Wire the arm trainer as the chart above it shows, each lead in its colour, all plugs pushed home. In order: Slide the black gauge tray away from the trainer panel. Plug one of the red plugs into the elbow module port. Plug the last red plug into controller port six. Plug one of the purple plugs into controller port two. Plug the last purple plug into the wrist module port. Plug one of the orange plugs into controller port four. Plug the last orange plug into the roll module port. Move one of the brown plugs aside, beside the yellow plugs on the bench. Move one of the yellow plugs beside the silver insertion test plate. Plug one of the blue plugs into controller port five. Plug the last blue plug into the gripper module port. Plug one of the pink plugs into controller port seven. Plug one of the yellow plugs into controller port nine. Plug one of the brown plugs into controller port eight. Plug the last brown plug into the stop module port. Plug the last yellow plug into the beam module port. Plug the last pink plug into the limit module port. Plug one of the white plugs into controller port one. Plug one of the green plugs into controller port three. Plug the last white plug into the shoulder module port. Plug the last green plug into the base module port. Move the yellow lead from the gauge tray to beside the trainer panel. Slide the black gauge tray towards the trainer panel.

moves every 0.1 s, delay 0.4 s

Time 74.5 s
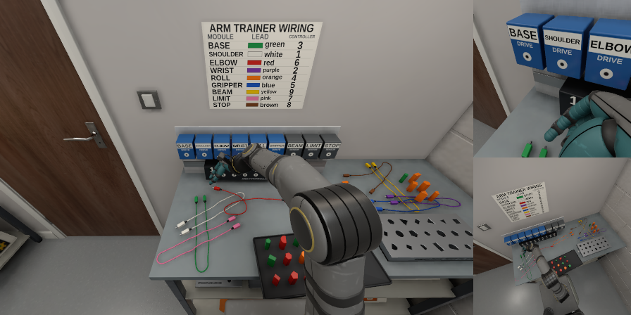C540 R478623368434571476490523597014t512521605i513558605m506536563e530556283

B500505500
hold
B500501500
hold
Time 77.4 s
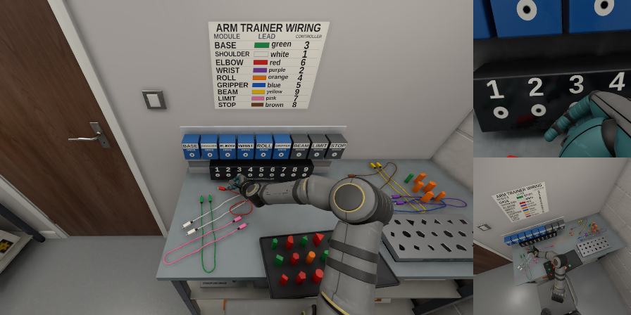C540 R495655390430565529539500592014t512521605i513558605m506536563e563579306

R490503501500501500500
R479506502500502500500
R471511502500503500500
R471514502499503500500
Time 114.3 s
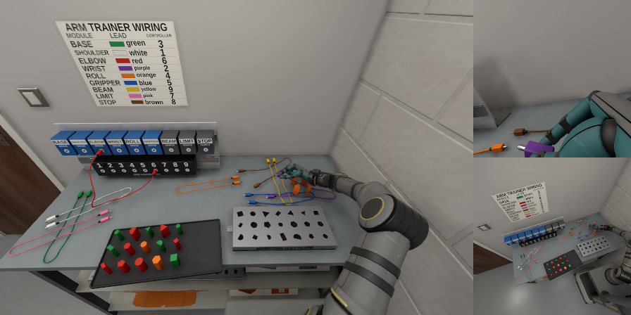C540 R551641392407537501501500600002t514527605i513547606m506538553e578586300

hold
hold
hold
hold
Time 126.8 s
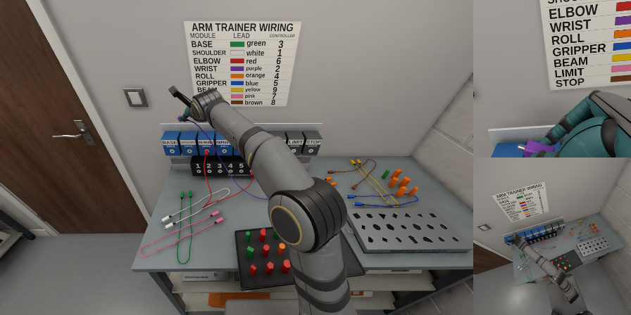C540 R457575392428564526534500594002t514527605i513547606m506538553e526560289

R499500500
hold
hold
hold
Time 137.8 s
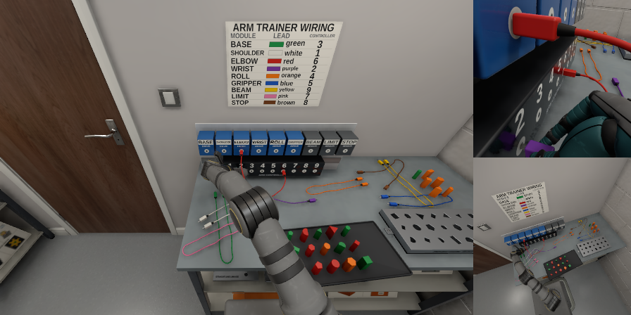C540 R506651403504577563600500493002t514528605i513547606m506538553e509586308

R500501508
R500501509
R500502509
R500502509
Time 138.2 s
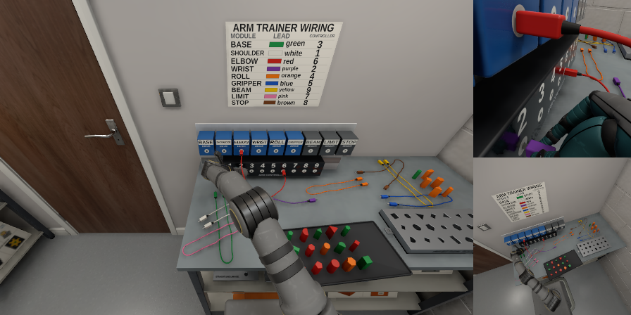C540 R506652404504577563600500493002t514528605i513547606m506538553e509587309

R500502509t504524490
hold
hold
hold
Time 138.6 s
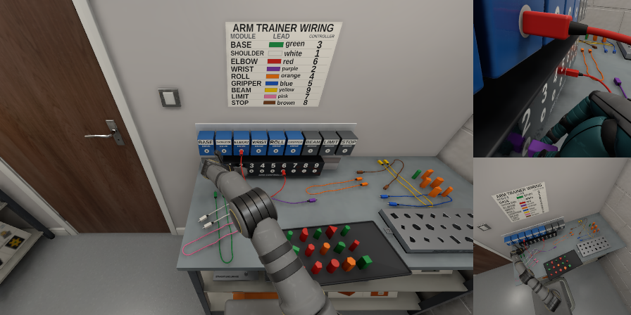C539 R506652406504577563600500493001t512529604i513548607m506538553e509589310

R500500505
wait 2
R500500502
R500500499t506524490
R500500498
R500500497
hold
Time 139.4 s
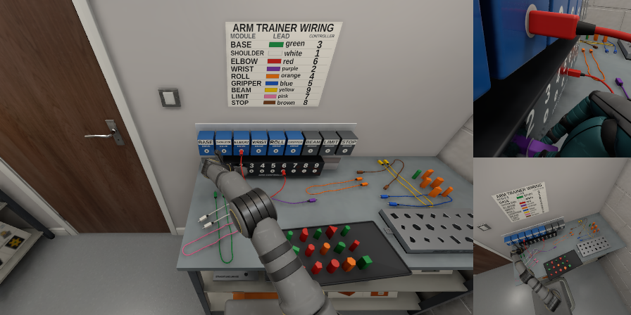C540 R506652406504577563600500493001t512529604i513548607m506538553e509590310

hold
R500499500
R500499502
hold
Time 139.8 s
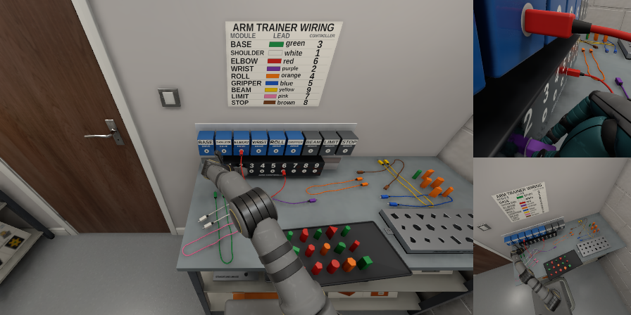C540 R506652405504577563600500493001t514529605i513548606m506538553e509588309

hold
hold
Rt502519493i504478491
Rt501507498i501492498
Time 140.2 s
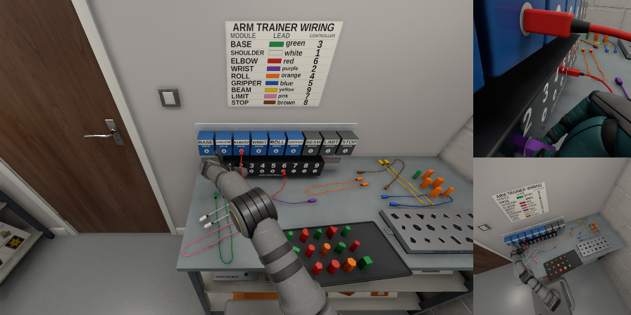C540 R506652405504577563600500493001t514529605i513548606m506538553e509588309

Rt500499500i500501500
Rt500498500
Rt500498500i500501499
Rt501498500i500501499
Rt500495500i499506499m500500501
Rt500492500i500510499m500500503
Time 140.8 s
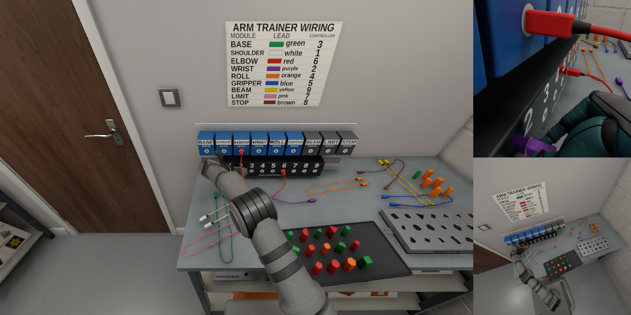C540 R506652405504577563600500493004t514528605i513550607m506538553e509589309

Rt499495500i500507499m500499503
Rt499498500i500503500m500499506
Ri500499500m500499506
hold
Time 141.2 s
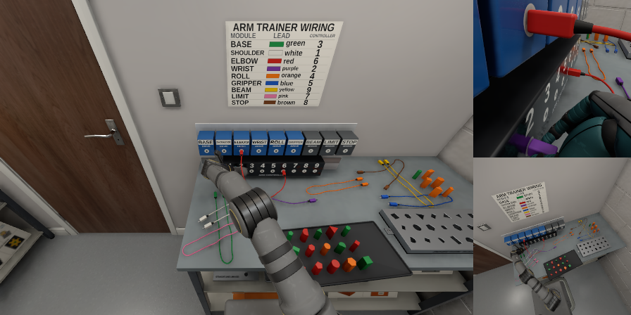C540 R506652405504577564600500493011t514523605i512556606m506538554e509589309

hold
R498493493501499499500m500500502
R492485485502499498500
R473478478501501496500
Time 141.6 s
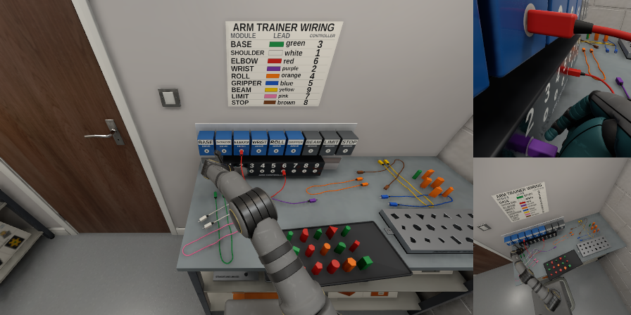C540 R506652405504577563600500493014t513520605i513559606m506536560e509589309

R455473473498503494500
R451460469493500494500
R460445465488493496500
R484429466484484498500
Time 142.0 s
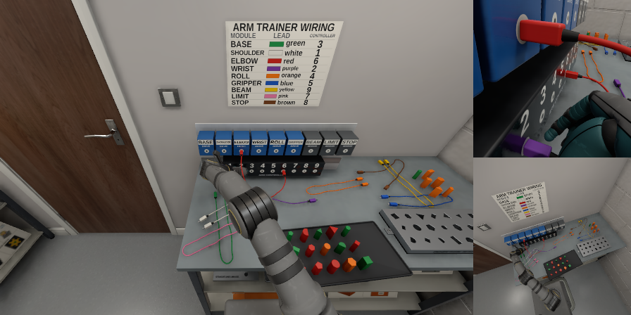C540 R503648402505576565600498494014t513521605i513558605m506536562e508585306

R507422469480475499500
R529427475476468498500
R547437479473463496500
R562454483472460493500
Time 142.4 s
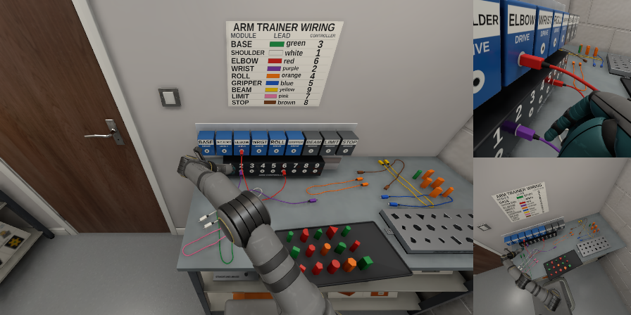C540 R490636392508581559600493497014t513521605i513558605m506536562e504584302

R573469486473459490500
R581484489475460486500
R585496491477461484500
R586509494480463482500
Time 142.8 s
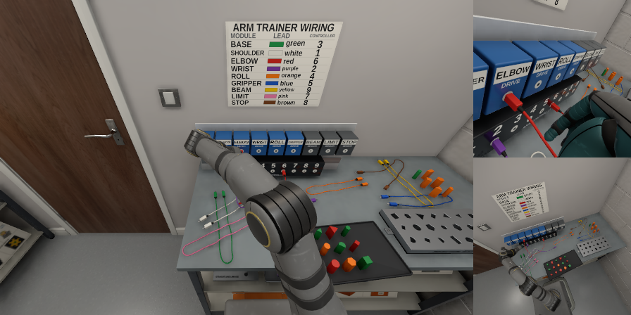C540 R501612383492595531592495539014t513521605i513558605m506536562e521561288

R584522495483464481500
R579536497486467480500
R574547498489469480500
R569556499491471480500
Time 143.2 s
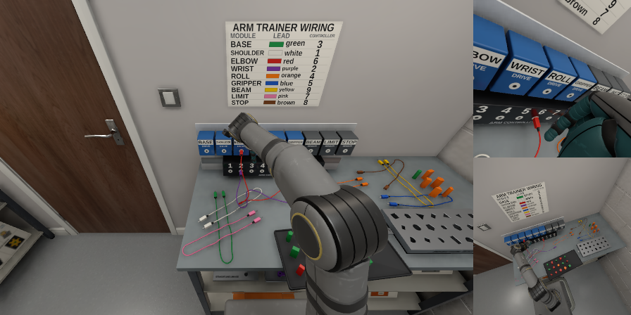C540 R528609378501600502565498576014t513521605i513558605m506536562e533555280

R566561500493472480500
R563564500495472480500
R559563500497473481500
R544551499499478485500e504510522
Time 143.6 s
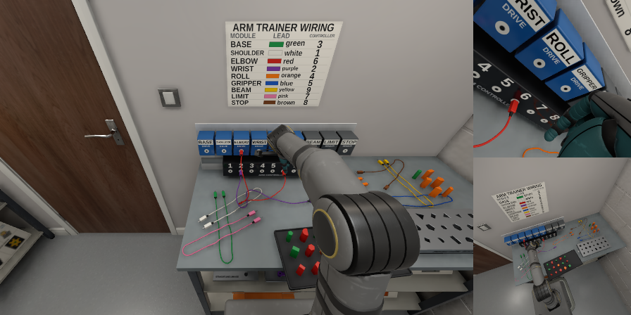C540 R553623377524597493533499594014t513521605i513558605m506536562e538554280

R530536499500485490500
R518524500500490493500
R515518501501493494500e491508513
R514517500500493495500e495508512
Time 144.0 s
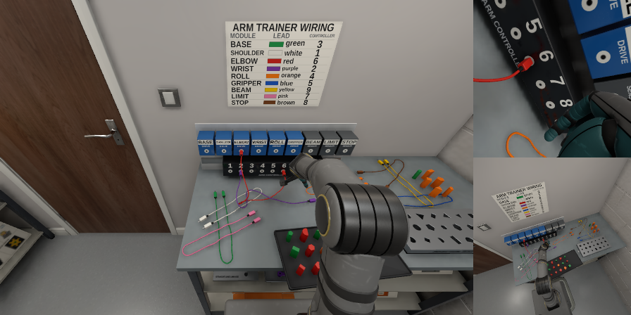C540 R573642377546589498504500600014t513521605i513558605m506536562e540557286

R514518499500493495500e508506509
R515518499500493495500e524505507
R517520500500492494500e537506505
R517518501501492495500e538507504
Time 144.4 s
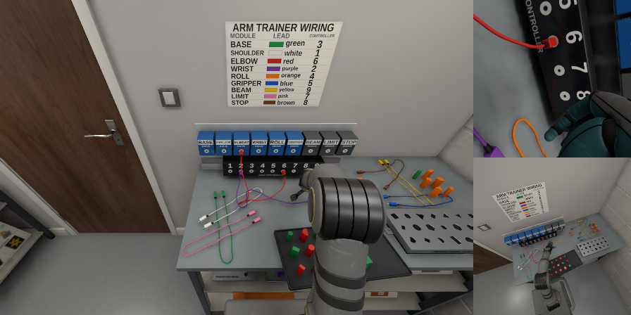C540 R579649377552586503495499600014t513521605i513558605m506536562e539559290

R512512502501493496500e527505502
hold
R501501501
hold
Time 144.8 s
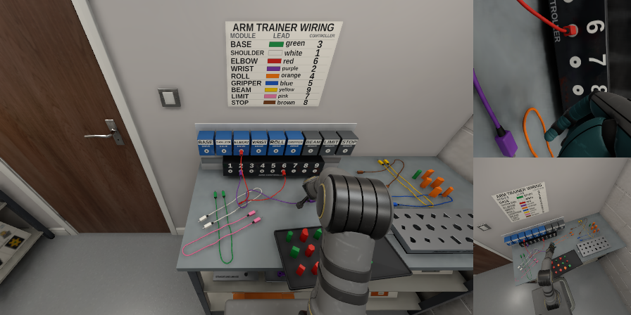C540 R584655376556582507487501599014t513521605i513558605m506536562e544561293

hold
R494504498
R489508496500499500500
R487513495
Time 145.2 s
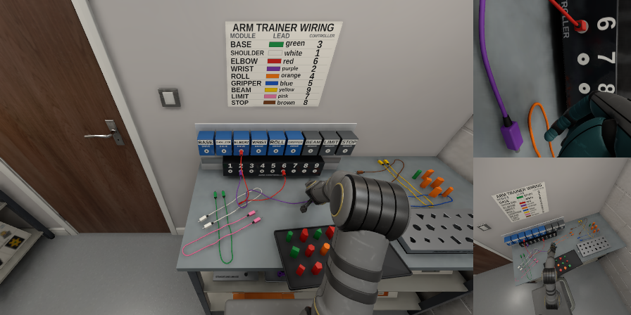C540 R586658377558581510482500598014t513521605i513558605m506536562e551562293

R490515496500498500500
R493515497
R496513498
R498509499
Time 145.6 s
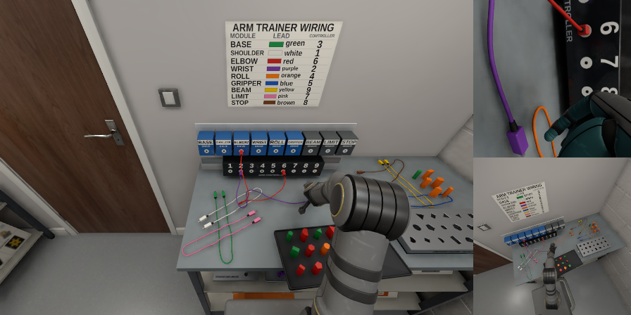C540 R584660376558581511481500598014t513521605i513558605m506536562e551563294

hold
hold
hold
Rt500504500i500497500
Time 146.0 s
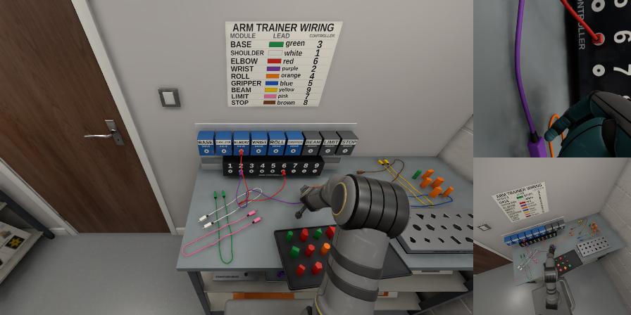C540 R582664375558581512480500598014t513521605i513558605m506536562e553564295

Rt500506500i500495500
Rt500506500i500495500
Rt500506500i500494500
Rt500506500i500494500
Rt501506500i501494500
Rt501503499i501497499
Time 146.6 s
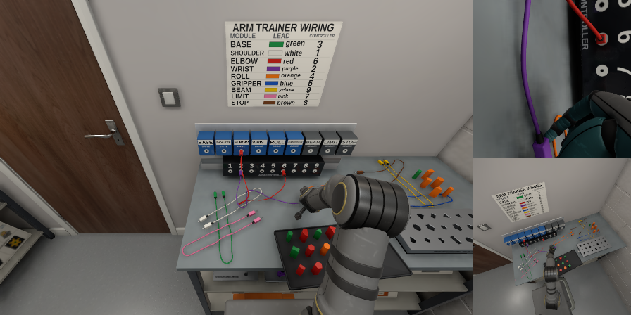C540 R582665375558581512480500598009t512524605i513555606m506536562e553564296

Rt501508497i501493497m500500499
Rt501512495i502488495m500500497
Rt501515495i502486495
Rt501510497i502490497m500500497
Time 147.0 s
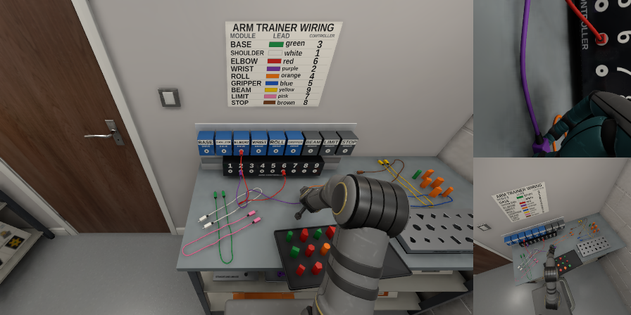C540 R582665375558581512480500598002t512528606i513551606m506536562e553564295

Rt501506498i501494498m500500497
hold
Rm500500497
hold
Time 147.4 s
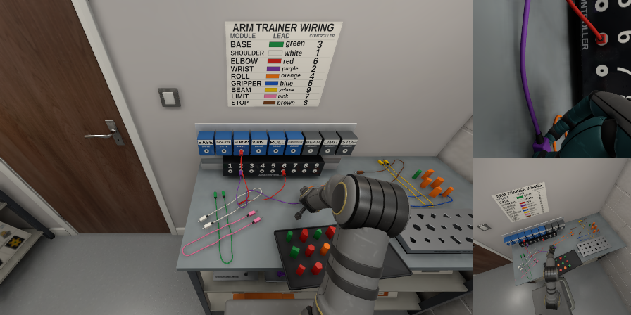C540 R582665375558581512480500598001t512530605i513550605m506536560e553564295

hold
R500488501
R500475502
R499459504501499500500
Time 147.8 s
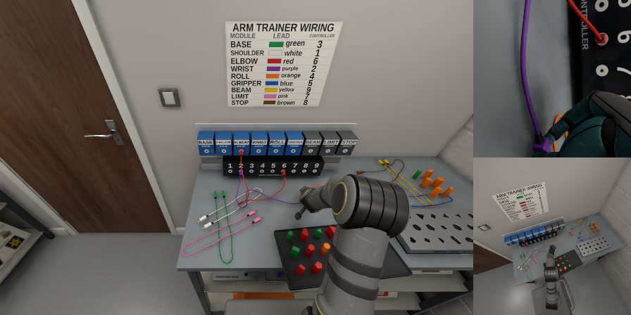C540 R582665375558581512480500598002t513529604i513550605m506536556e553564295

R498451505501498499500
R497451505500497499500
R496456505500497499500
R495462505500497499500e464493489
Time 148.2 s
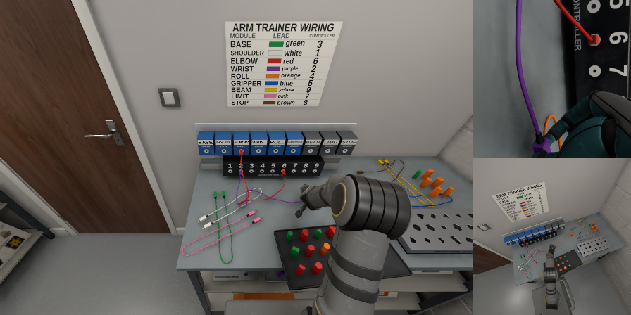C540 R582659375558581512480500598002t513529604i513550605m506536556e551562292

R494468505500497500500e456498495
R491470505500497500500e453501497
R491471504501497500500m500501499e460502496
R491472503501497499500e470501494
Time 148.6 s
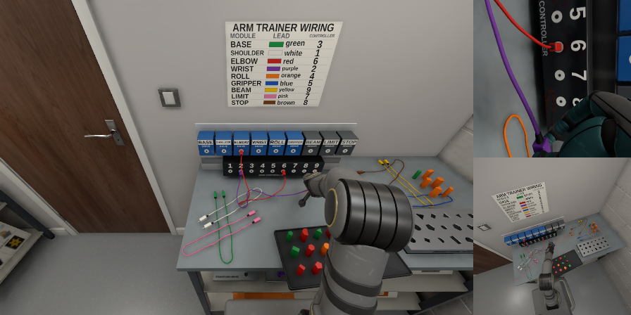C540 R581644377558580514477500597002t513529604i513550605m506536556e542557286

R489472503500496499500
R482465504500494500500
R475459505500492500500
R468456505500490500500
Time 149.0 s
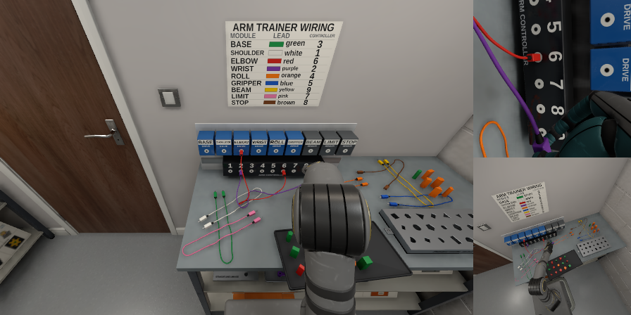C540 R577634378558580516473500596002t513529604i513550605m506537555e529557285

R463458505500488500500t501508498i501492498
R458464506500486500500t501510497i502491497m500500499
R456472507500484500500t501511497i502489497
R457481508500482500500t501512496i502488496m500500498
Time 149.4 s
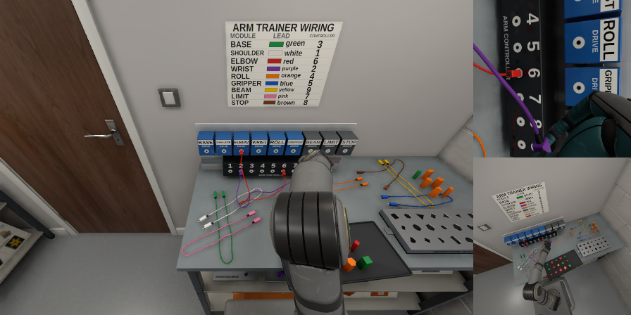C540 R570622380556580521465500594002t513529604i513550605m506537555e522557280

R459487508500480500500t501508498i501492498
R461492507500479500500t501506498i501494498
R463494507500479500500m500500501
R466495507500480500500i500493498
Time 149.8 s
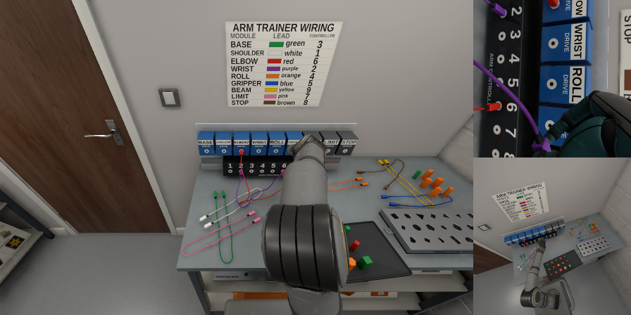C540 R556612383552580531450500586002t513529604i514550606m506537554e520556275

R469495507500480500500
R472496507500480501500
R474497507500479501500
R478498508500479501500
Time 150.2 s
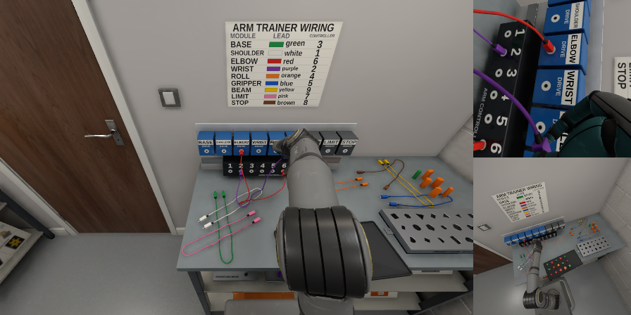C540 R544610385545580540433500574002t513529604i514550606m506537553e524554274

R481500508500479500500
R485502508500480500500
R488506508500480500500
R491511507500480501500
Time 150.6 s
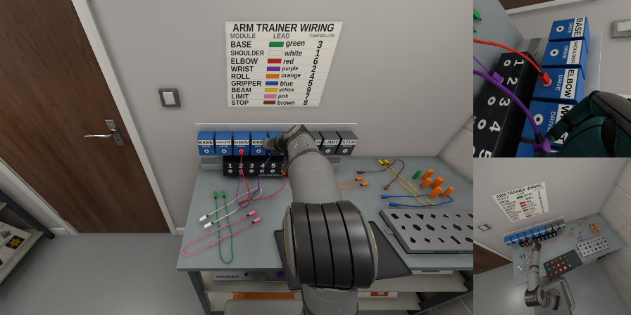C540 R535609388535580549418500557002t513529604i513550606m506537554e526554276

R493515507500479501500
R494519507500479501500
R495522508500479500500
R496525510500480500500
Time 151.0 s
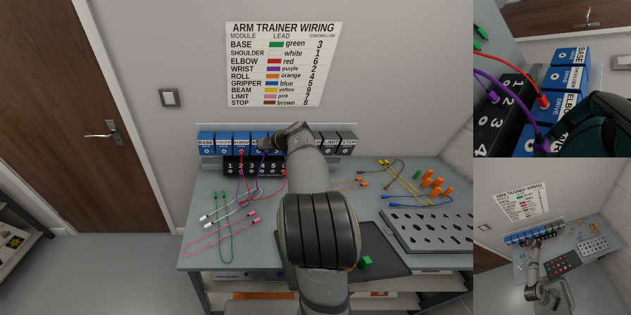C540 R529610390523580556407501537002t513529604i513550606m506537554e525556281

R496524514500482500500
R497519520500486500500t501507498i501492497
R498513521500491500500t501509498i502491497
R500507516t501510497i502490496
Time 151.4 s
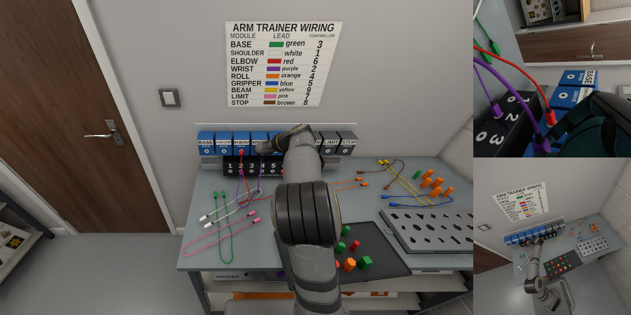C540 R526616393509580560401500514002t513529604i513550606m506537554e525560290

Rt501512496i502489496m500500499
Rt501511497i501490497
R500499500t501506498i500494498
hold
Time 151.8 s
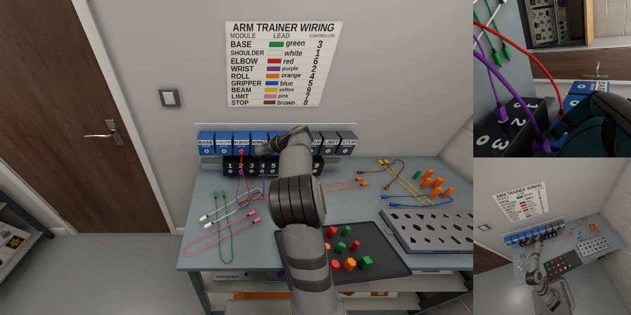C540 R525622399500580560400500499002t512529605i513550605m506537554e526568300

Ri501493498m500500501
hold
hold
R501500501499500500500
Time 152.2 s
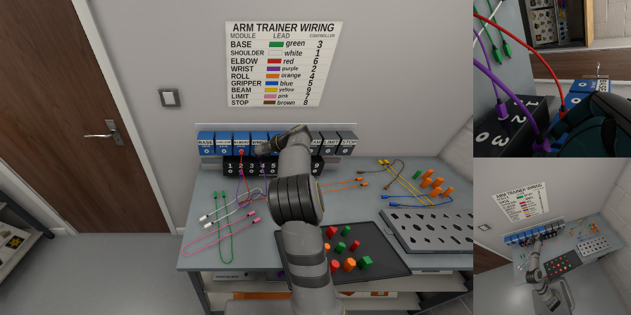C540 R525622400499580560400500498002t512529604i513550605m506537553e527570302

R501500503498501500500
R501501505497502500500
R501501505497503500500
R501501505
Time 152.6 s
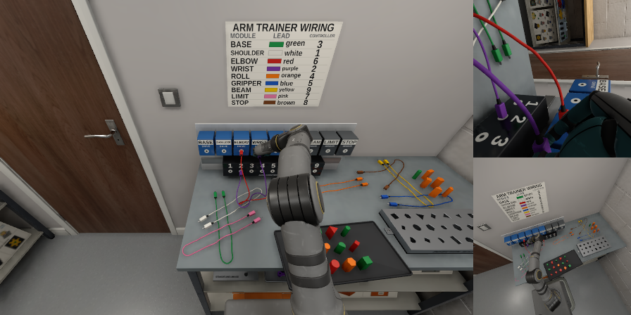C540 R525622400499580560400500498002t512529604i513550605m506537554e527570302

R501500505
R501500506
R500500507
hold
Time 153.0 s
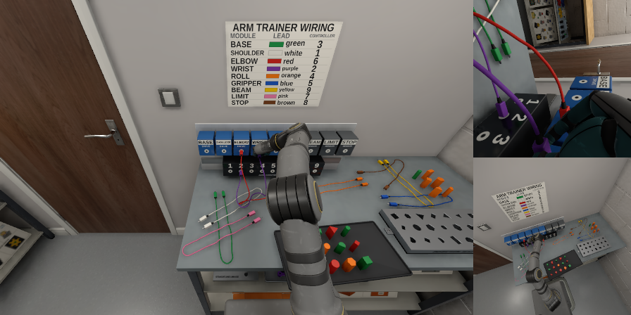C540 R525623401500582558400500500002t512529604i513550605m506537554e527571303

R500500504t500508498i501492497
Rt500509498i502491497
Rt500511497i502490496m499500499
R501500502t500512496i502489496
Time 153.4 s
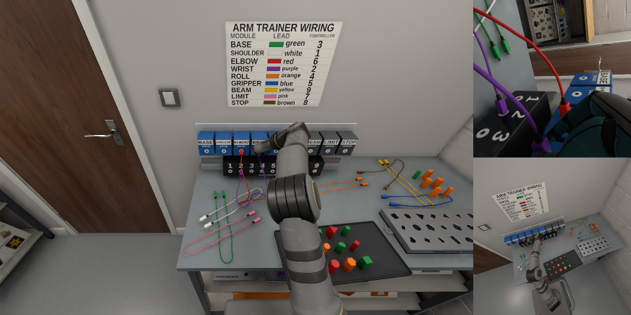C540 R525623403501582557400500501002t513529604i513550605m506537554e527572305

Rt500514495i502487495
hold
hold
Rt500516494i502484494
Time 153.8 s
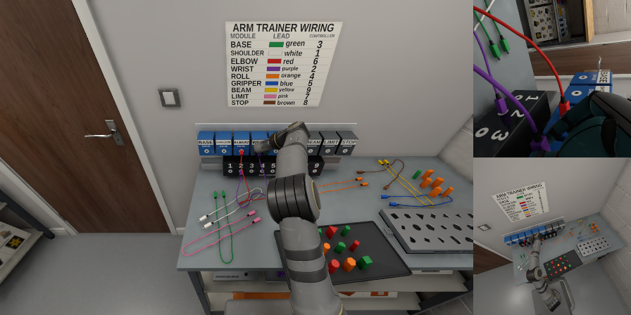C540 R525623403501582557400500501002t514529605i514550605m505537553e527573305

R501499502t501522491i503478490
R501499503t501523490i503477489
R501499505
R502500506t501523490
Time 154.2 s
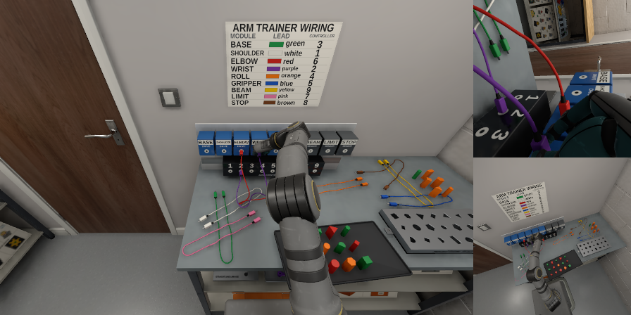C540 R525623403501582557400500501001t514530604i515550605m505537553e527573305

R502501508
R502501509
R503502509
R502502509
